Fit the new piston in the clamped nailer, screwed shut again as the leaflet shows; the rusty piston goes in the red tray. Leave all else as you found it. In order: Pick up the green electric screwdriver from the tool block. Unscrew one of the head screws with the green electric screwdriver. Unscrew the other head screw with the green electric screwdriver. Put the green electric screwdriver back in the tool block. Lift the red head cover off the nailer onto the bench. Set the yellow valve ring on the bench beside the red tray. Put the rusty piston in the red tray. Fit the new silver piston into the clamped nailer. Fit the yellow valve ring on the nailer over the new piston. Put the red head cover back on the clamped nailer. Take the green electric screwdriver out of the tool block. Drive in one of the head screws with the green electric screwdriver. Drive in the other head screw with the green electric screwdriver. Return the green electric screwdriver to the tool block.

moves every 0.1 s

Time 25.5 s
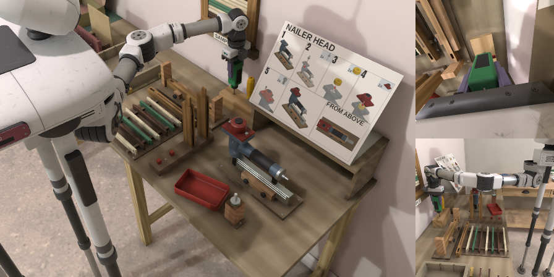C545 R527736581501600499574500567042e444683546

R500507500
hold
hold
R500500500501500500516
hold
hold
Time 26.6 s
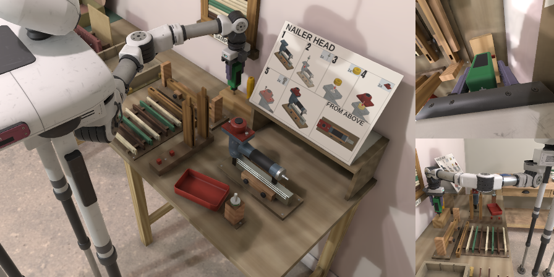C545 R527737581501600500574499567058e444684546

R500481500
R500466500
R500454499
R500453496
R500459492499502500503
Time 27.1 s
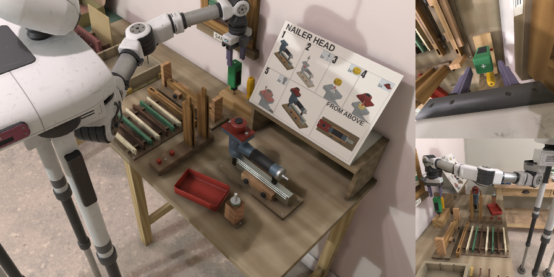C545 R527719580501600500574499567058e445675544

R499474482499509500500
R499487472500516500505
R499495466500518500500
R499497464500519500503
R499498463500519500500
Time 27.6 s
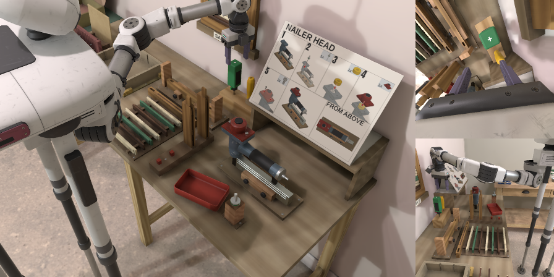C545 R527711565501600500589499545065e440671545

R499498462500519501500e495502501
R499498462500519501500e496498500
R499498463500518500504e495490499
R500498467500518500500e497489498
R501498472499519500500
